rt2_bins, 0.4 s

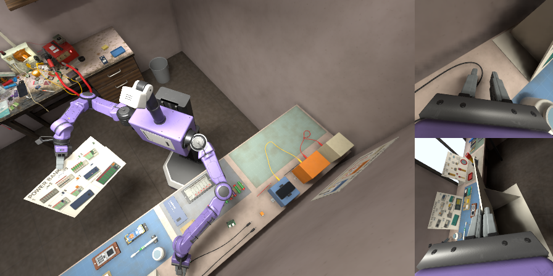R 485 -370 390, 81 9 -58, -27 -82 -50, 7. L 713 392 71, 65 15 -75, 22 -97 -1, 30. Base. Camera 458 510 1363, -38 -21 -90, -39 92 -5

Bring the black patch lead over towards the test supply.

0 128 128 128 128 128 128 254 145 132 107 128 128 143 173 128 128 128
